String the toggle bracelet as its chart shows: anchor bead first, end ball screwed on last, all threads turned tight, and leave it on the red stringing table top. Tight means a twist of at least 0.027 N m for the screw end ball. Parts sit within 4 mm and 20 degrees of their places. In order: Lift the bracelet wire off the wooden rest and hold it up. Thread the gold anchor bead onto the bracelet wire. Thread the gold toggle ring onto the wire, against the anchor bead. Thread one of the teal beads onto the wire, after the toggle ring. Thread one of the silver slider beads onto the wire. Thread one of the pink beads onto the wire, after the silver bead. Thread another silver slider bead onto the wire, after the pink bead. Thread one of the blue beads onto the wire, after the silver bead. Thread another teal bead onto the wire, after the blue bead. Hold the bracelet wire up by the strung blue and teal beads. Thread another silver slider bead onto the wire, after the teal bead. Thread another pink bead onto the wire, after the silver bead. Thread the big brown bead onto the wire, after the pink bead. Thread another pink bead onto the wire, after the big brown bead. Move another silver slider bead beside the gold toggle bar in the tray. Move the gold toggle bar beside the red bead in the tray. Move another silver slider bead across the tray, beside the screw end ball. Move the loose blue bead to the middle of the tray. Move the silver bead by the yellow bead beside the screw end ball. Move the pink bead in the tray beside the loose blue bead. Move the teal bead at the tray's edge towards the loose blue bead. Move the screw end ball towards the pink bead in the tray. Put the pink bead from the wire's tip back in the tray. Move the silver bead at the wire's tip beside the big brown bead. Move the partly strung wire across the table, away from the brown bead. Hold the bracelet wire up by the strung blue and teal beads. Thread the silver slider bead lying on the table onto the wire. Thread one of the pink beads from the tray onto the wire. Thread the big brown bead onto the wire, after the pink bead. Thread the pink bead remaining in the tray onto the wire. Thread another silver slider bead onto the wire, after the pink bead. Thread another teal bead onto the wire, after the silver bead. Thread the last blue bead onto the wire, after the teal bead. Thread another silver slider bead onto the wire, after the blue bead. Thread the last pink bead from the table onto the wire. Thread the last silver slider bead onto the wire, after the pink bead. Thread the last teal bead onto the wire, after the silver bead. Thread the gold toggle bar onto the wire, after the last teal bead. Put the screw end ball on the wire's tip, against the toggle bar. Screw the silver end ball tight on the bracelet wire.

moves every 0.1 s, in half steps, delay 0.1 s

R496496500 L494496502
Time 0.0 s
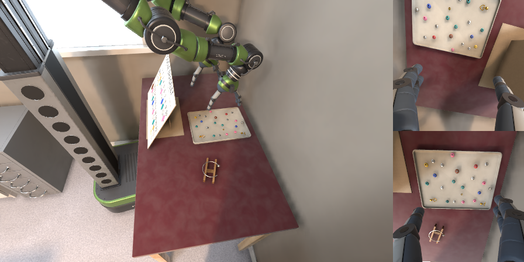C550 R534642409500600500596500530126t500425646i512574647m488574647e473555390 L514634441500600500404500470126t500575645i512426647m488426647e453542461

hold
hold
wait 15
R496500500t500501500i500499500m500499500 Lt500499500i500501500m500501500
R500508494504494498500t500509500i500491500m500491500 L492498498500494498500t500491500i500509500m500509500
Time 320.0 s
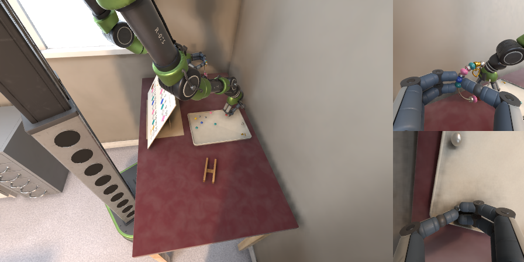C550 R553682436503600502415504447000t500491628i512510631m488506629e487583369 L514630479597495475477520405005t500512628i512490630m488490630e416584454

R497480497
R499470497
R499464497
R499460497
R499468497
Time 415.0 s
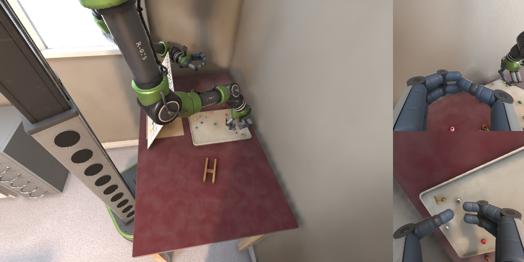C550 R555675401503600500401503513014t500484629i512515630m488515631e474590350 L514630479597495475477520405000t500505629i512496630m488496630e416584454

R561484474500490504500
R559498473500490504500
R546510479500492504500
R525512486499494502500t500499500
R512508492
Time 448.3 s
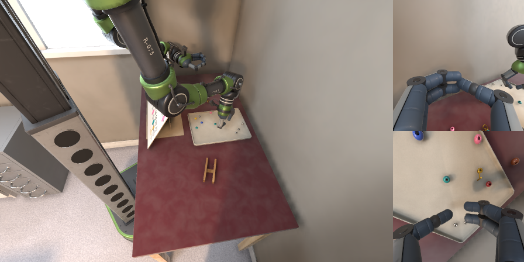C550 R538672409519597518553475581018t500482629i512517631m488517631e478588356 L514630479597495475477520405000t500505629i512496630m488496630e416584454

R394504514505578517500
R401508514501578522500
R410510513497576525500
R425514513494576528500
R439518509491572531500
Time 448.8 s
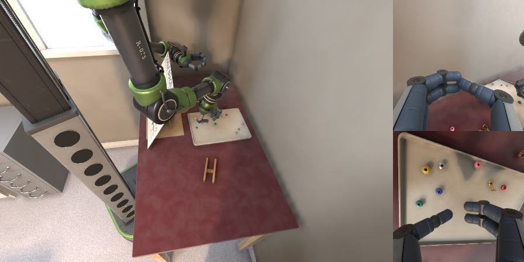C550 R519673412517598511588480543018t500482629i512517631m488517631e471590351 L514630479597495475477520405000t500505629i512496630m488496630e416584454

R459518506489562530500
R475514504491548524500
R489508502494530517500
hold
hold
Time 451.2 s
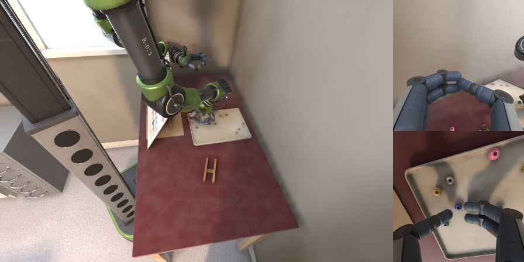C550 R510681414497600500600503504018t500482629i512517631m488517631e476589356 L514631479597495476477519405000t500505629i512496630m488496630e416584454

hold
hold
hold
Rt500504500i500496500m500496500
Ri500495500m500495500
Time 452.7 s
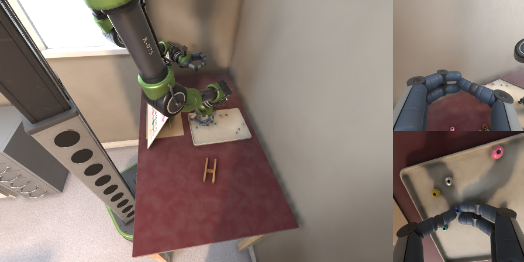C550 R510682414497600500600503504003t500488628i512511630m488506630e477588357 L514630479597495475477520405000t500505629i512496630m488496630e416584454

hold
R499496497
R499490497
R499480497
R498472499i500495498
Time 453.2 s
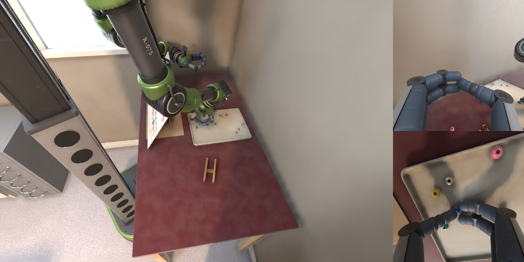C550 R510682414497600500600503504002t500489629i512511631m488506630e477588357 L514631479597495475477519405000t500505629i512496630m488496630e416584454

R498464499
R498462499
R498470499
R499480497
hold
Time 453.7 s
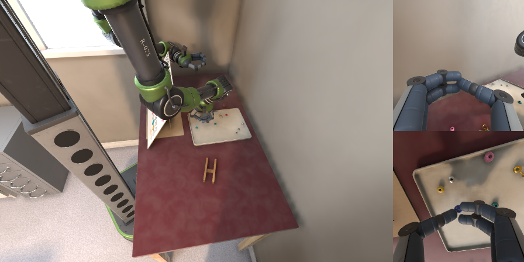C550 R510675414497600500600503504002t500489629i512511632m488506630e475589355 L514630479597495475477520405000t500505629i512496630m488496630e416584454

hold
hold
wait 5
Ri500494496
R500498500500502500500
R504492500500510500500
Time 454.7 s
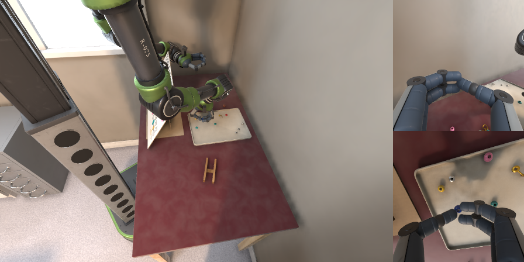C550 R510675414497600500600503504002t500489629i512511631m488506630e475589354 L514630479597495475477520405000t500505629i512496630m488496630e416584454

R520488497500518500500
R545486493500530500500
R572490490500538500500
R598496489500542500500
R612504486500544500500
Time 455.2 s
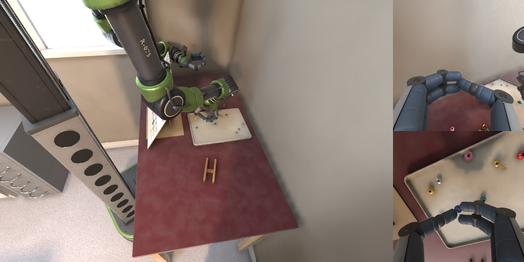C550 R517673413497600501599504488002t500489629i512511631m488506630e476589354 L514630479597495475477520405000t500505629i512496630m488496630e416584454

R616514485501544498500
R606522486501544498500
R583530488501542498500
R556532493501536498500
R529530496
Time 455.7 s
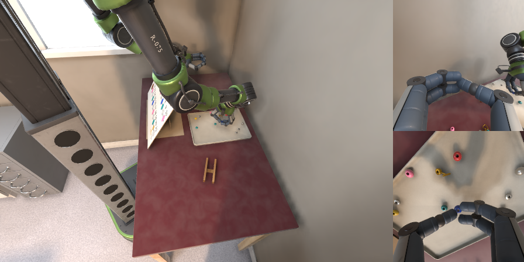C550 R537677411497600502592504461002t500489629i512511631m488506630e488585359 L514631479597495476477520405000t500505629i512496630m488496630e416584454

R512526496
R503520497
R501516498500502500500t500501500i500497498
Rt500501500i500499500
Rt500499500i500501500m500501500
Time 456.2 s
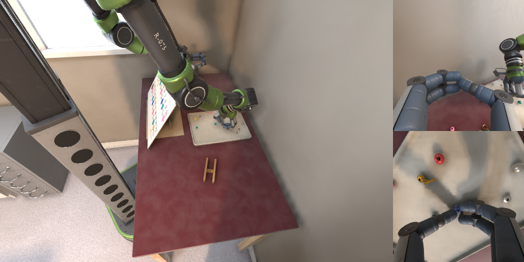C550 R539682410497600502589503454002t500489629i512511631m488506630e493584360 L514630479597495475477520405000t500505629i512496630m488496630e416584454

Rt500497500i500503500m500503500
Rt500496500i500504500m500505500
Rt500493500i500507500m500509500
Rt500493500m500508501
Rt500494500i500506500m500506501
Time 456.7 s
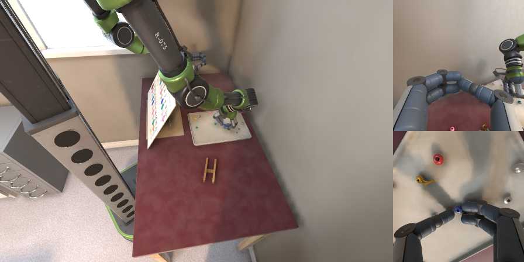C550 R539682411497600502589503454013t500484629i512515631m488512630e494583361 L514630479597495475477520405000t500505629i512496630m488496630e416584454

Rt500496500
Rt500499500
R498496499t500501500i500500499
R498488499m500499500
R498478499t500503499i500497499m500498499
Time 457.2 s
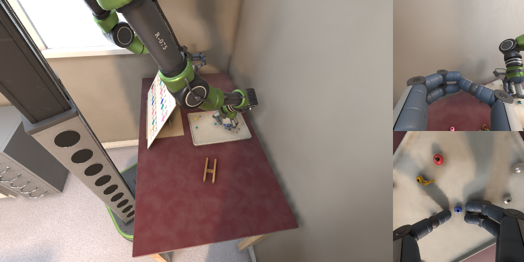C550 R539682411497600502589503454021t500480629i512519630m488516630e494583361 L514630479597495475477520405000t500505629i512496630m488496630e416584454

R498466499
R496462499t500500501i500500501m500501500
R497470497t500500501i500500501
Rm500502501
hold
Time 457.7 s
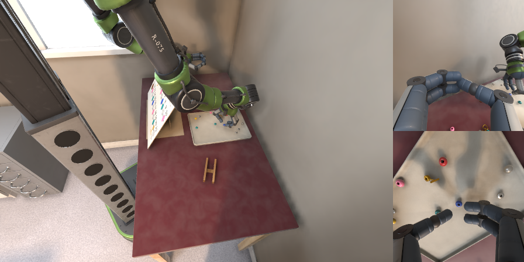C550 R539676411497600502589503454018t500481629i512518631m488516630e490585359 L514630479597495475477520405000t500505629i512496630m488496630e416584454

hold
R498498499
hold
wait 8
R483490506498498499500t500502499i500499499m500499499
R467484515499496497500t500504498i500497499m500497499
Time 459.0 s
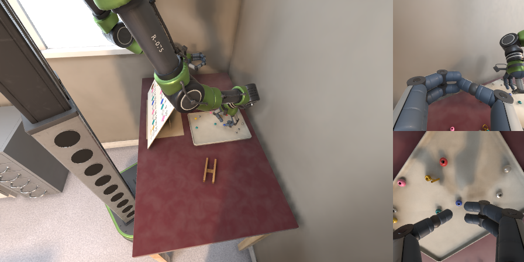C550 R539676411497600502589503454018t500482629i512517631m488517631e490585359 L514630479597495475477520405000t500505629i512496630m488496630e416584454

R438480528499494497500t500501500i500499500m500499500
R416484537499494497500
R398490545499494497500
R392496550499494497500
R390502549499494497500m500501500
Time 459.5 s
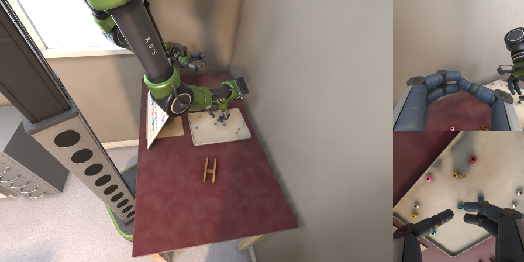C550 R526673417499600501590501457015t500483629i512516630m488515630e482587357 L514630479597495475477520405000t500505629i512496630m488496630e416584454

R393508548499494497500
R411514539501494498500
R431520530501494498500
R460516517
R478510507
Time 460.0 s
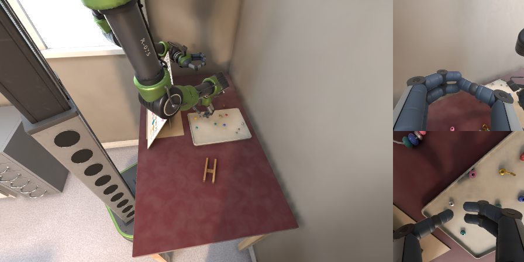C550 R509676425501600500592499460016t500483629i512516630m488516630e474589355 L514630479597495475477519405000t500505629i512496630m488496630e416584454

hold
hold
hold
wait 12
R494508498502500505500
R492518497504500508500
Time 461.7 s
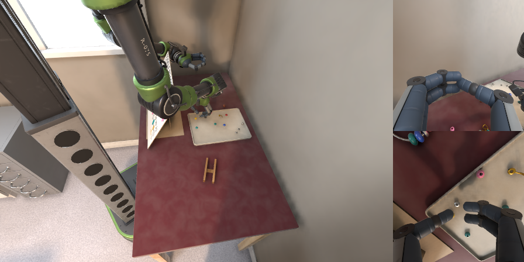C550 R508677426501600500592499461016t500483629i512516630m488516630e474589355 L514630479597495475477519405000t500505629i512496630m488496630e416584454

R493526495504500508500
R495528496
R497524497
R498518499
hold
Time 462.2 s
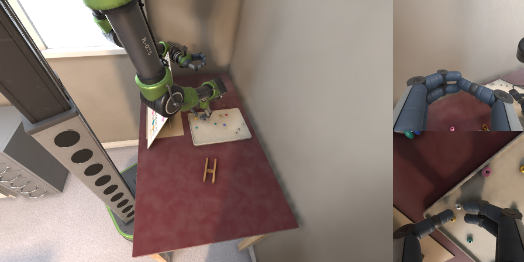C550 R507681425497600501592503461016t500483629i512516630m488516630e475589357 L514630479597495475477519405000t500505629i512496630m488496630e416584454

R498506499
hold
Rt500504500i500496500m500496500
Ri500495500m500495500
hold
Rt500504501i500495500m500495500
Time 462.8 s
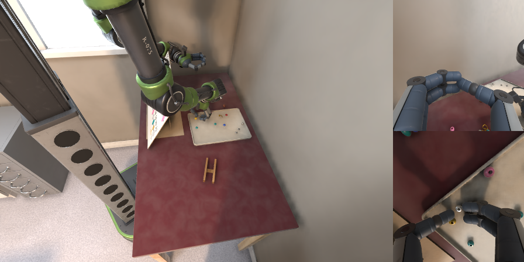C550 R506682425497600502592504461011t500486629i512514630m488514630e476588357 L514630479597495475477520405000t500505629i512496630m488496630e416584454

Rt500504501i500495500m500495500
Rt500504501i500495500m500495500
Rt500499500i500501500m500495500
Rt500501500i500499499m500500499
Rt500502498i500497498m500500499
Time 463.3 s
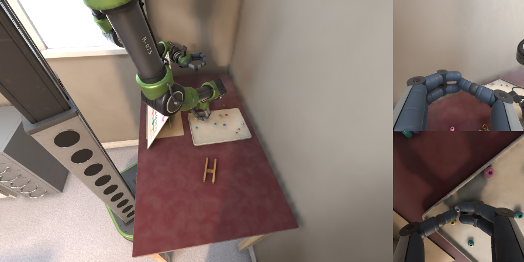C550 R506682426497600502592504461001t500490629i512509631m488508630e476588357 L514630479597495475477520405000t500505629i512496630m488496630e416584454

Rt500503499m500500499
hold
hold
R499500497
R499496497
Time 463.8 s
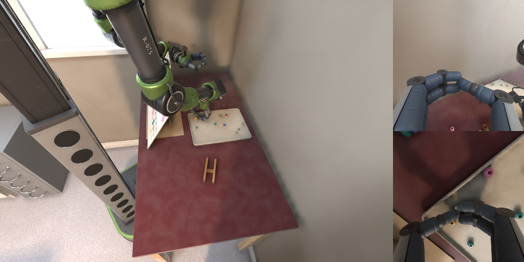C550 R507682425497600502592503461000t500491628i512509631m488506629e476588357 L514630479597495475477520405000t500505629i512496630m488496630e416584454

R499488497
R499480497
R499472497
R499464497
R499460497t500501500i500498500
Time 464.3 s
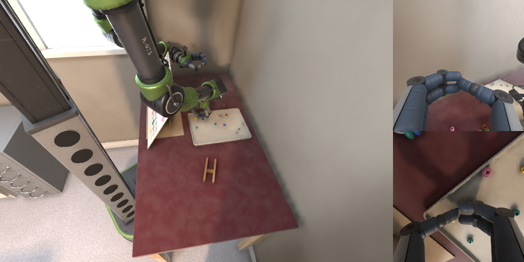C550 R506680425497600501592503461000t500491628i512508630m488506629e475589356 L514630479597495475477519405000t500505629i512496630m488496630e416584454

R499468497
R499482497
hold
hold
hold
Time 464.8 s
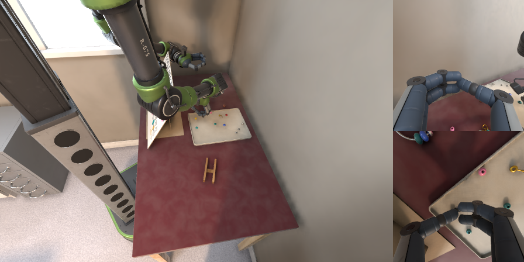C550 R506675425497600501592503461000t500491629i512508631m488506629e474589354 L514630479597495475477520405000t500505629i512496630m488496630e416584454

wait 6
R500496500500508500500
R501494498500516500500
R505492498500530500500
R511490493500540500500
R520490492500546500500
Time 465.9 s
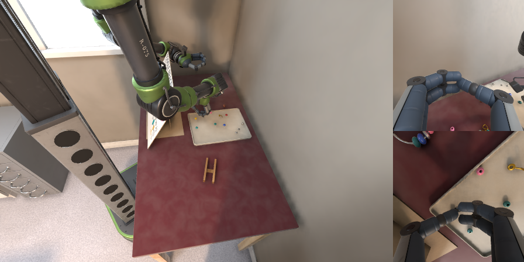C550 R507674425497600501589503455000t500491629i512508631m488506629e473589353 L514630479597495475477519405000t500505629i512496630m488496630e416584454

R527492491500550500500
R533492491502550501500
R540494489500550500500
R545496487501550498500
R550496486501550498500
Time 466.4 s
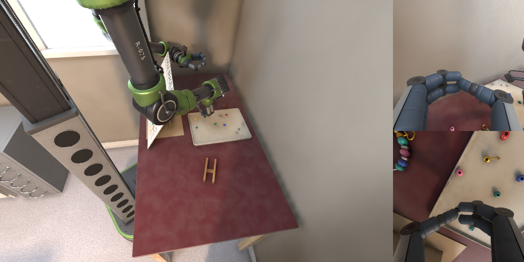C550 R512673424497600502571504430000t500491629i512508631m488506629e471590350 L514630479597495475477520405000t500505629i512496630m488496630e416584454

R553498483501550498500
R557498485500550500500
R561500484500550500500
R564500483500550500500
R566500482501552498500
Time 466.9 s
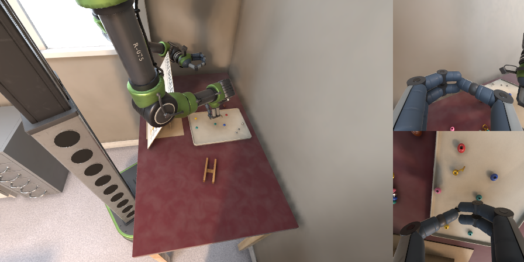C550 R522673421498600503544504410000t500491629i512508631m488506629e471590348 L514630479597495475477520405000t500505629i512496630m488496630e416584454

R566502482501552498500
R566502482501550498500
R566504482501550498500
R564504483501550498500
R562506482500550500500
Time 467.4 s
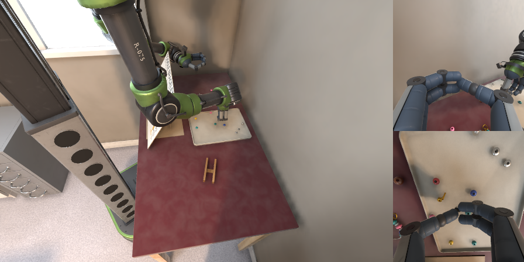C550 R535673418499600504512504401000t500491629i512508631m488506629e473590349 L514630479597495475477520405000t500505629i512496630m488496630e416584454

R561506484500550500500
R559506484500550500500
R555508484501550498500
R550508486501550498500
R545510489499550497500
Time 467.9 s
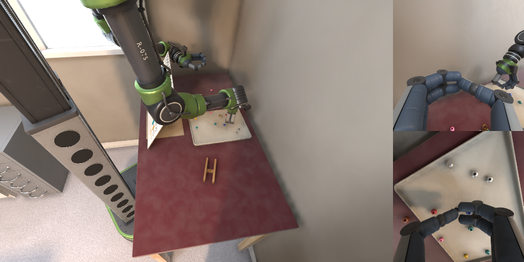C550 R547675415500600504479504402000t500491629i512508631m488506629e476589350 L514630479597495475477520405000t500505629i512496630m488496630e416584454

R540510489499552497500
R533512491498552499500t500502499
R526512493500550500500
R519512494501546498500
R512512496501542498500
